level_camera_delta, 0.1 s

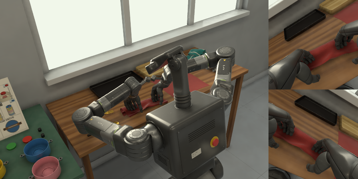R 82 905 1231, -4 95 -31, -50 25 83, 52, tips 15 13 124, 21 80 126, 4 80 125, -13 81 122, -28 83 109. L -34 905 1170, 30 95 -11, 50 -25 -83, 52, tips 15 -13 125, 21 -80 126, 4 -80 125, -13 -81 122, -28 -83 109. Base. Camera 937, -3 55 83, 100 6 0

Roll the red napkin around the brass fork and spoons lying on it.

R500501500500500500501t500500500i500500500m500500500r500500500l500500500 L500500500500500500499t500500500i500500500m500500500r500500500l500500500 B500500500
